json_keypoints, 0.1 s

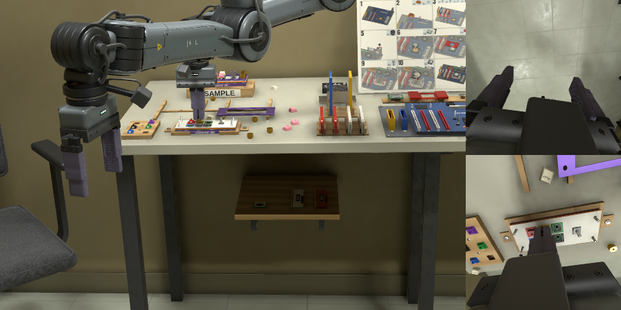R 315 -87 41, 0 0 -100, -96 -28 0, 3. L 166 627 169, 0 0 -100, 0 -100 0, 94. Base. Camera -470 1595 616, 36 -87 -35, -93 -37 -5
{"right": {"points": [314.4, -87.4, 160.8, 325.8, -83.8, 40.8, 303.9, -90.1, 40.7]}, "left": {"points": [166.2, 626.9, 288.9, 166.1, 570.0, 168.9, 166.1, 684.0, 169.0]}, "base": [0.0, 0.0, 0.000]}

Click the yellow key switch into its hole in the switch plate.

{"right": {"points": [313.3, -89.1, 159.7, 323.3, -85.9, 39.8, 304.0, -91.4, 39.7]}, "left": {"points": [166.2, 626.9, 288.9, 166.1, 569.9, 168.9, 166.1, 683.9, 168.9]}, "base": [-0.1, 0.0, 0.000]}
